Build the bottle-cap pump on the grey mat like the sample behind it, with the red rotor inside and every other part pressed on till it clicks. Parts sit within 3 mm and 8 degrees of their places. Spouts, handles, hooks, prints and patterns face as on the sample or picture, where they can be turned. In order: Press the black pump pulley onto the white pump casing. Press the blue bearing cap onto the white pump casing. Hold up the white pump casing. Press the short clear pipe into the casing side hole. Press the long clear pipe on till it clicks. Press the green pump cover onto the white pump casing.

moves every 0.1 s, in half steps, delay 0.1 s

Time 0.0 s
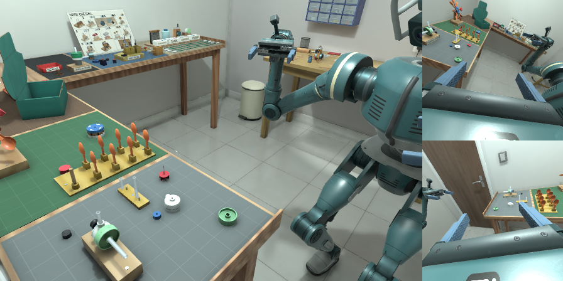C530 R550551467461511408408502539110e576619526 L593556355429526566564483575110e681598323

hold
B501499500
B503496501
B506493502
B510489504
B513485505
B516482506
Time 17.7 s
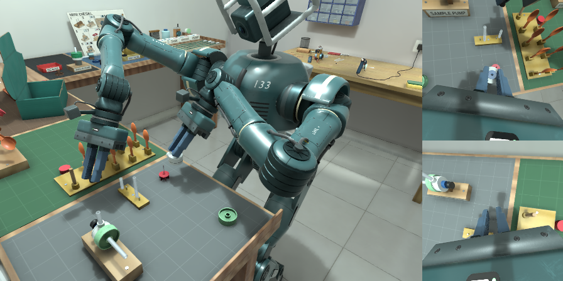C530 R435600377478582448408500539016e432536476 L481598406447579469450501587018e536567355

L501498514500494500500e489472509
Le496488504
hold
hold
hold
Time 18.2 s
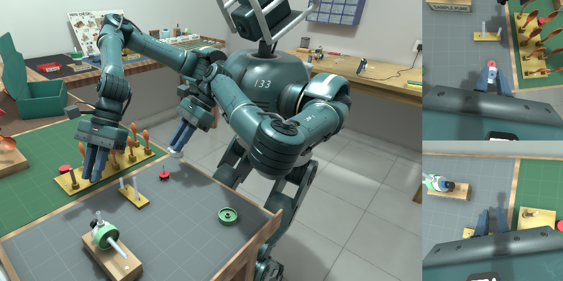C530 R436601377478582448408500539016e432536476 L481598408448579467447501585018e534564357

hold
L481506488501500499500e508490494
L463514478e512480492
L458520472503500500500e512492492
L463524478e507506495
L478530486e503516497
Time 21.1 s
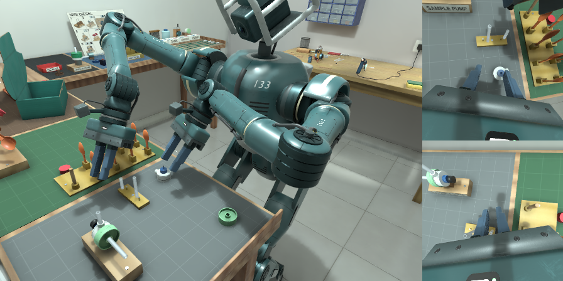C530 R443601383476582448410500543016e434531478 L480603394446580473455500589056e554564345

R588506569500518500500 L537484396500526500500
R590506571500518500500e526466492 L536488395500526503500
R588506569501518501500e533464481 L537488396499526501500
R582506564503516500500e535466473 L536486401500526500500
R565506551501512499500e531474474 L530486416500522500500
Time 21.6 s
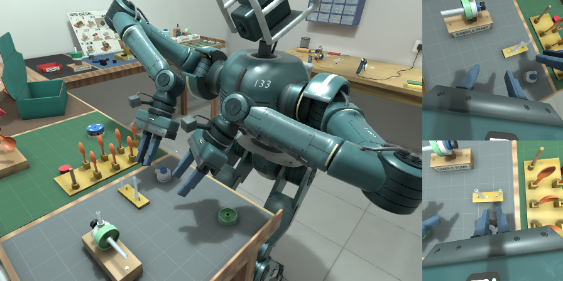C530 R466603400467582453417499556016e441523475 L489598367440579487477499597056e589569339

R546504536500508500500 L522488437499516501500
R528504520500506500500 L511494467497510500500
R515502511 L504498487
R506500505
hold
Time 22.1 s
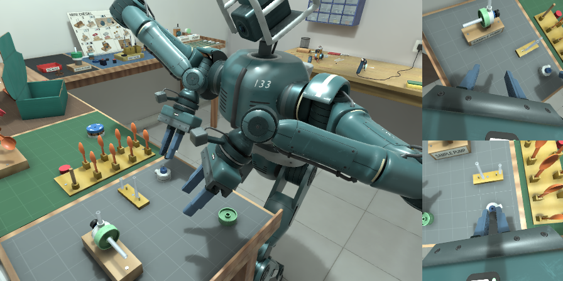C530 R475604407465582455421500561016e444520472 L493596356439579492488500599056e597569340

hold
L499500501
hold
hold
hold
R494508486503500497500
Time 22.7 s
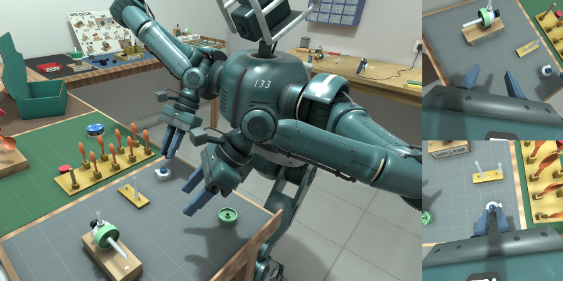C530 R475603407465582455421500561016e444520472 L493596356439579492488500599056e597569340

R486514474
R486518474501500496500
R489516482
R495514490501500499500
R498512496
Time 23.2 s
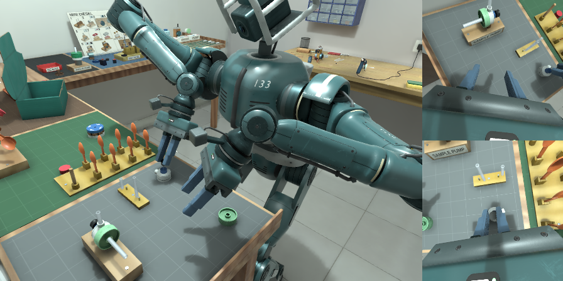C530 R473607402467584456421501561016e442524469 L493596356439579492488500599056e597569340

R500512500
R501516501
hold
R500506500
hold
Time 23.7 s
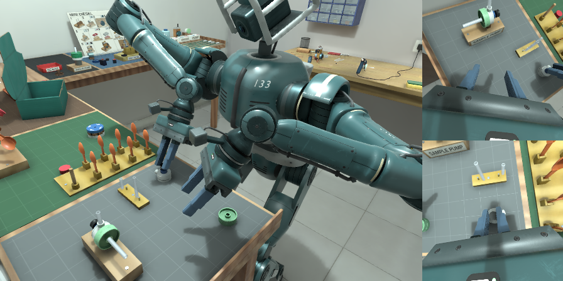C530 R473609402466584456421500561016e442525468 L493596356439579492488500599056e597569340

hold
R501512501503500497500
R502520504
R503526506506500497500e499506489
R502532507507500495500e499508489
hold
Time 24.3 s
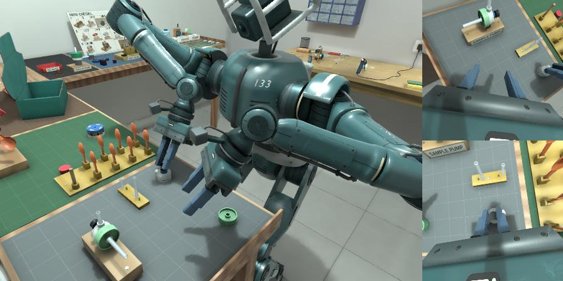C530 R473609402466583456421500561016e443524468 L493596356439579492488500599056e597569340

R502534507
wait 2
R502538507508500494500
R500542508510500492500
R502546510
R502548510511500494500
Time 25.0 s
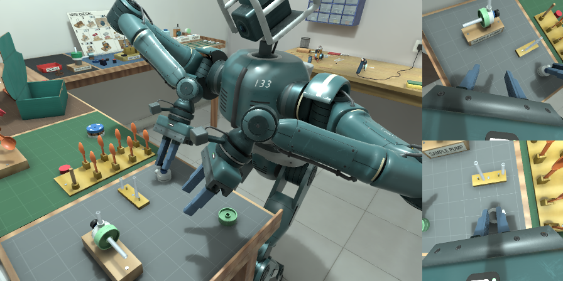C530 R473609402467584456421501561017e442525468 L493596356439579492488500599056e597569340

hold
hold
R500530506507500495500
R499522504506500497500
R499520504
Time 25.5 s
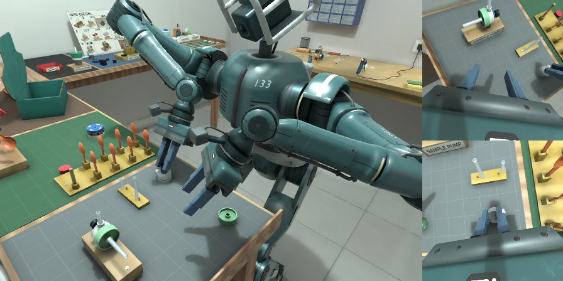C530 R473610402467584457421501561017e442525468 L493596356439579492488500599056e597570340

R500520503504500498500
hold
hold
R499510501501500499500
R499502499500500500500
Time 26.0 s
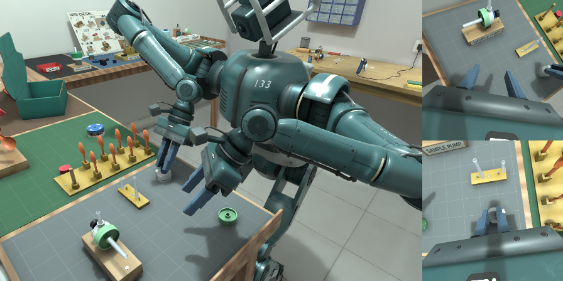C530 R473610402467584457421501561017e442525468 L493596356439579492488500599056e597569340

R497496497499500501500
R499492499
R499490499
R500494500
hold
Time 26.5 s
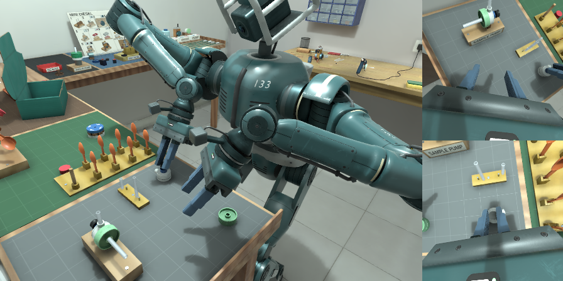C530 R473609402467584457421500561016e442525468 L493596356439579492488500599056e597569340

hold
hold
R504482493500496500500
R508468483500490500500e505486513
R514468464500478500500e505490507
R519478447500470500500e501502493
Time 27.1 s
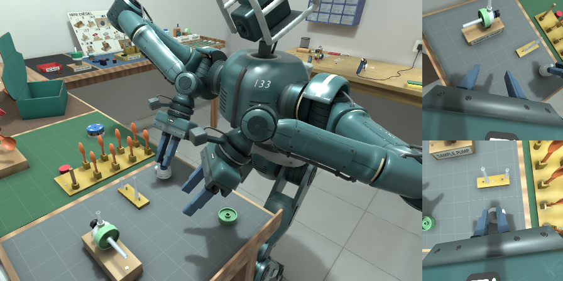C530 R474603398470584454416500555016e443523470 L493596356439579492488500599056e597569340

R522490434501464499500e498514479
R524498432500462500500e497518473
R525508434500460500500e497524468
R524516438500462500500e497528465
R519518450499470499500e497524470
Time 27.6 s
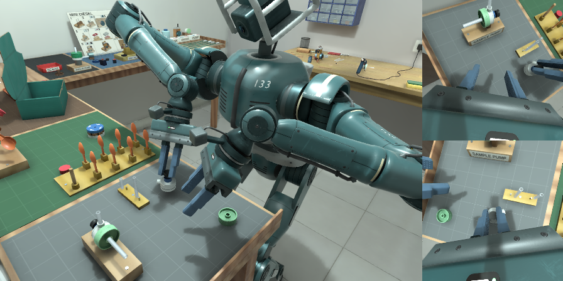C530 R480604381487584448403500524016e443528462 L493596356439579492488500599056e597569340

R512514465499480499500
R507508480500488500500
R505504488500492500500
hold
R500502500
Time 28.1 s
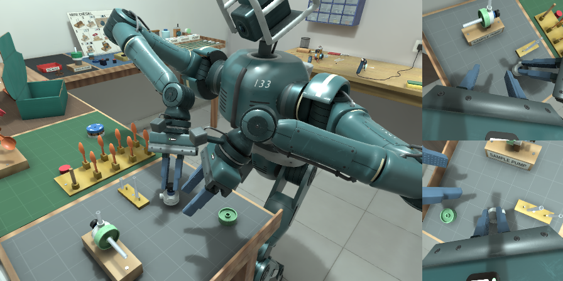C530 R482606376493584446401500513016e442531459 L493596356439579492488500599056e597569340

hold
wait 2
R497512500
R496524502500502500500
R496524502
R499516501
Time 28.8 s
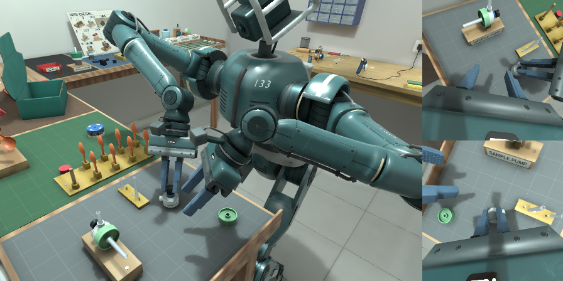C530 R481609376493584447401500514016e442532458 L493596356439579492488500599056e597569340

R500508500
hold
R500504500501500501500
hold
hold
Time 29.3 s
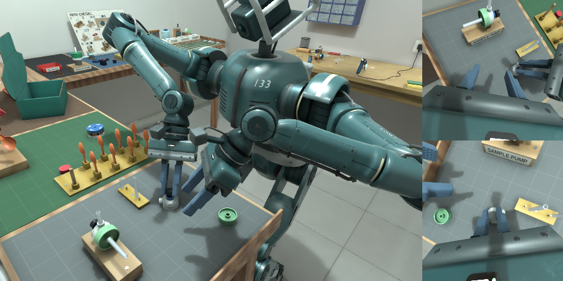C530 R481610376492584446401499514016e442533458 L493596356439579492488500599056e597569340

R500504500500500500511
hold
R500500500
hold
hold
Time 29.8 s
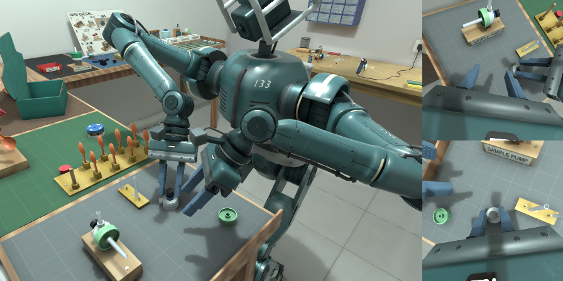C530 R481610376492584446401499514027e442533458 L493596356439579492488500599056e597569340

hold
R494478513500506500491
R486458528500512500500 L499502504
R470454533499522501500 L492512530
R453462531497530503500e501472541 L485526559
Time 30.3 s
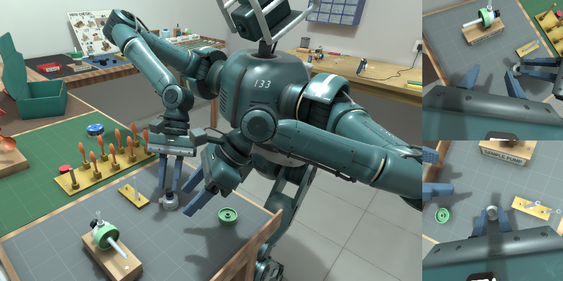C530 R479605380489584447402499520018e441529463 L493597357439579492487500599056e596570340

R443472530496536502500e502474537 L477536579
R443478530496538502500 L476538586
R446482530497538503500 L480530573
R446482530497536503500 L486522552e459502498
R456482525499530501500 L492512530
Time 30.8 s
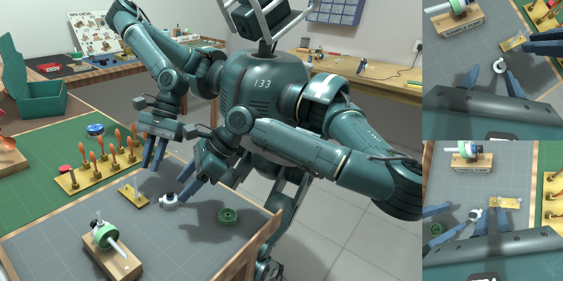C530 R465598388470582451413499550018e441524472 L488605376439579492488500599056e582571339

R466486520499522501500 L497506516
R482492511499512501500 L499502504
R494498503
L500500500
hold
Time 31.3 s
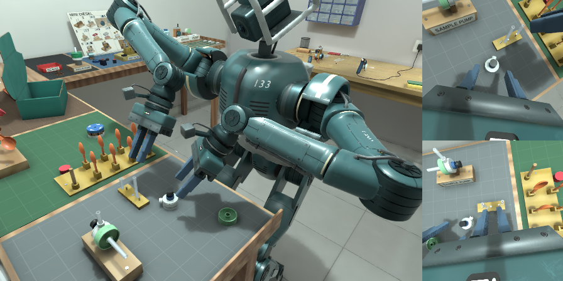C530 R459596391464581454421499561018e441523474 L487606379439579492488500599056e580571339

hold
hold
L486516498
L474532496501500501500
L471538496
L479532497
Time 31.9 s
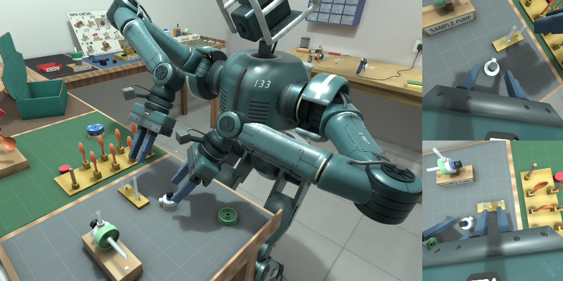C530 R459596391464581454421499561018e441523474 L483611378439579493488499599056e578575339

L480526498
L484522499
L491514498
hold
hold
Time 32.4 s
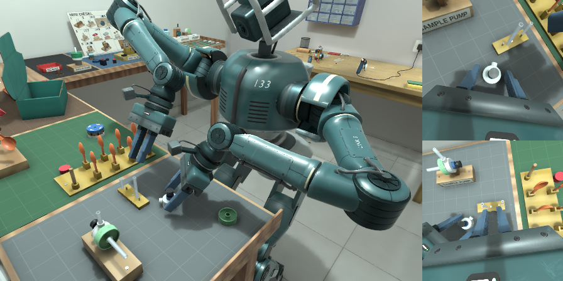C530 R459596391464581454421499561018e441523474 L480616378439579493488499599056e575577340

L500500500500500500460
L499500501500500500460
L499500501500500500460
L500500500500500500460
L500500500500500500462
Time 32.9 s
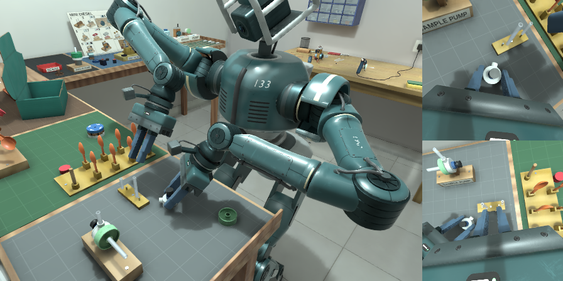C530 R459596391464581454421499561018e441523474 L479616378439579493488499599037e575577340

hold
L500500500
hold
hold
hold
